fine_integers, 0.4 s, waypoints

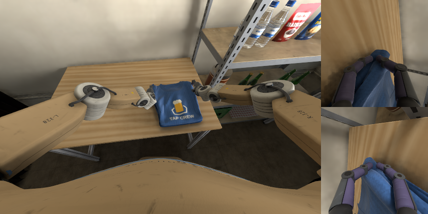R 646 -240 53, 79 4 -61, -59 -24 -77, 7, tips 0 -12 146, 0 11 147. L 596 72 51, 79 4 -61, 60 -19 77, 7, tips 0 12 146, 0 -11 147. Base. Head 0 57. Camera 88 -1 645, 54 0 -84, 0 -100 0
64638,-23981,5275,-19039,14606,-9034,691,0,-1214,14598,0,1137,14675,59609,7208,5107,18487,15598,9438,661,0,1187,14618,0,-1134,14652,0,0,0,3,10004

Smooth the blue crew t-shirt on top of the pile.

64492,-23169,5318,-19037,14611,-9041,712,0,-1241,14647,0,1139,14702,59752,6194,5150,18473,15577,9445,715,0,1210,14627,0,-1151,14669,2,0,0,6,10003
